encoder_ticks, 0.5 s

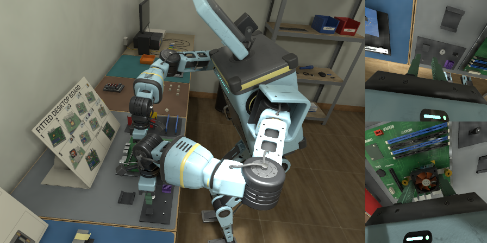R joints 121 -11 -106 62 -77 78 83, 506 117 80, 0 0 -100, 21 98 0, 57. L joints 118 65 -97 104 90 -85 -153, 481 374 96, -1 0 -100, -21 -98 0, 29. Torso joints 417. Base. Camera 491 896 764, -15 -81 -57, -99 14 7
3423,1918,839,2749,1172,2931,2991,57,3392,2793,942,3234,3072,1077,305,29,417,0,0,2048

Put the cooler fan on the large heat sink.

3403,1911,828,2734,1164,2919,2983,47,3392,2790,942,3228,3074,1076,302,29,416,0,0,2048
